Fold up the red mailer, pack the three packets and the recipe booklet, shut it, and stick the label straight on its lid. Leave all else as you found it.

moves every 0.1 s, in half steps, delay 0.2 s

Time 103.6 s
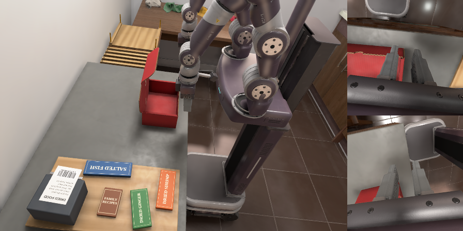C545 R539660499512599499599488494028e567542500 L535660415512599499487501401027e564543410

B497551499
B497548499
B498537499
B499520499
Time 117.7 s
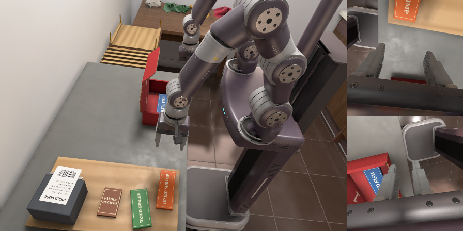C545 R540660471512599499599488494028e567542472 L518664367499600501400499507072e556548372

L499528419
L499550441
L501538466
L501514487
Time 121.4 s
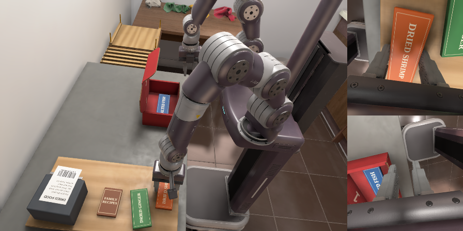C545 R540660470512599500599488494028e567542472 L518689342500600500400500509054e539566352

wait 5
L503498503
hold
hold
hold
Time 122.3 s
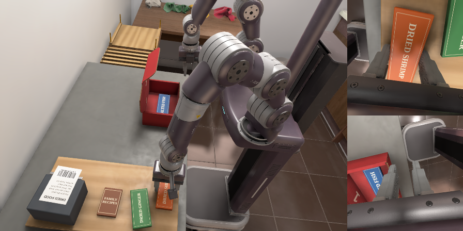C545 R540660470512599500599488494028e567542472 L518689342500600500400500509054e539565352

L501486501
L501470501
L503450500
L503434500
L501426501
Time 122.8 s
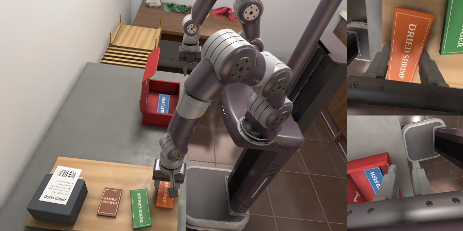C545 R540660470512599500599488494028e567542472 L518686342500600500400500509054e541563353

L500426506
L502432528
L503442554500500500500
L503464578501500501500
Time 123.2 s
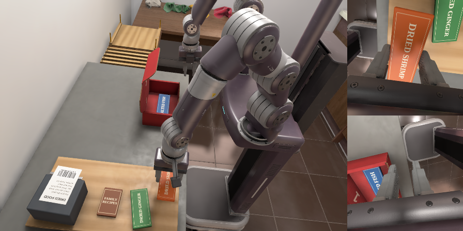C545 R540660470512599500599488494028e567542472 L518671343500600499400500509054e550553358

L504488595501498501500
L505500600500498503500
L503502602
L503502602503500503500
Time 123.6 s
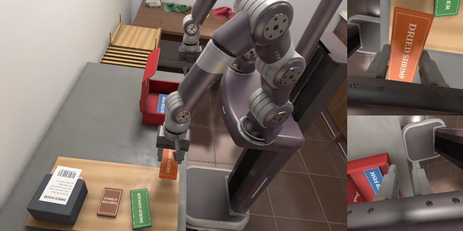C545 R540660471512599500599488494028e567542471 L519663358499600499400499508054e556547368

L503504602503500503500
L502502600
L502502600503498503500
L503502602
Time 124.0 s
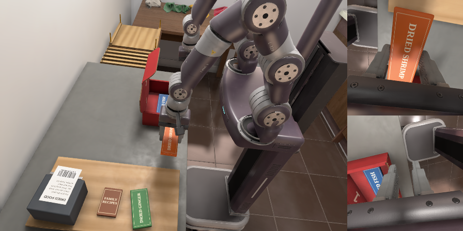C545 R540660471512599500599488494028e567542471 L519664380497600499400497508054e557547379

L503502602503500503500
L502502600502500504500
L502502600
L502502603503500503500
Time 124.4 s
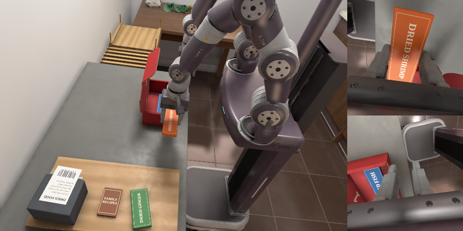C545 R540660471512599500599488494028e567542471 L519664402496600499400496507054e557548390

L502502603503500503500
L503502602
L503504602503498503500
L502504600
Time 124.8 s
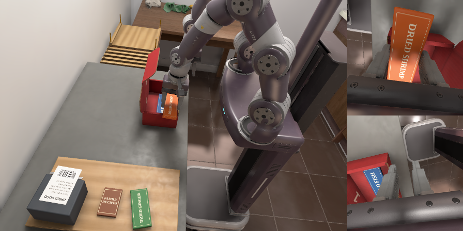C545 R540660471512599500599488494028e567542471 L519665424494600499400494506054e557551401

L502502595501500501500
L502500561
hold
L501500501
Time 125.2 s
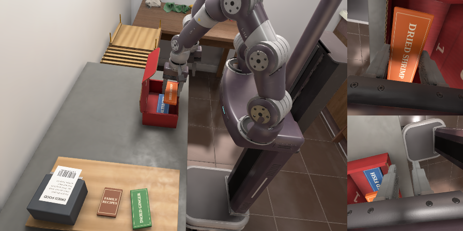C545 R540660471512599500599488494028e567542471 L520665445493600499400493505054e556556413

hold
L501500499501500501500
hold
L494508500
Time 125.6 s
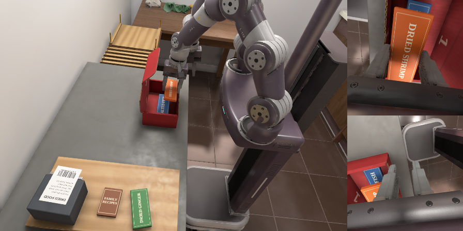C545 R540660471512599500599488494028e567542472 L520666448493600500400493506054e556557414

L477526501
L473544500
L483556498
L493560499
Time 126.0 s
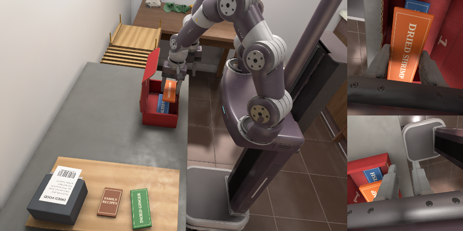C545 R540660471512599500599488494028e567542472 L517668448492600500400492506054e554559415

L497560500
L500552497
L500536497
L499520499
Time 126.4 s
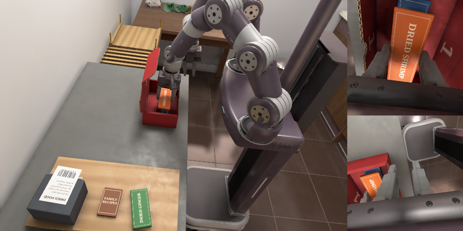C545 R540660471512599500599488494028e567542472 L514682449492600500400492506054e548567420

L501512499
L501508499
hold
hold
